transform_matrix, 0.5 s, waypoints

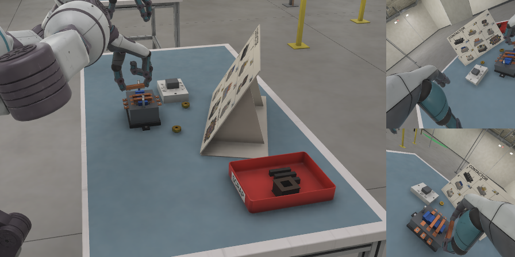R 591 231 143, 0 0 -100, 86 52 0, 33, tips 21 21 153, 22 94 155, 9 56 79. L 465 627 241, 0 0 -100, -100 0 0, 119, tips 21 14 152, 30 -130 154, 6 -130 154. Base. Camera 949 -972 676, -13 86 -49, 99 15 0
right matrix: -0.517 0.856 -0.003 0.591 0.856 0.517 0.003 0.231 0.004 -0.001 -1.000 0.143; gripper: 0.033; thumb: 0.021 0.021 0.153; index: 0.022 0.094 0.155; middle: 0.009 0.056 0.079
left matrix: 0.000 -1.000 -0.001 0.465 -1.000 0.000 0.002 0.627 -0.002 0.001 -1.000 0.241; gripper: 0.119; thumb: 0.021 0.014 0.152; index: 0.030 -0.130 0.154; middle: 0.006 -0.130 0.154
base: 0.000 0.000 0.000

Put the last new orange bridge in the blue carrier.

right matrix: -0.383 0.924 0.005 0.584 0.924 0.383 0.013 0.309 0.010 0.009 -1.000 0.128; gripper: 0.018; thumb: 0.023 0.036 0.151; index: 0.024 0.080 0.153; middle: 0.009 0.055 0.080
left matrix: 0.000 -1.000 0.000 0.465 -1.000 0.000 0.000 0.627 0.000 0.000 -1.000 0.240
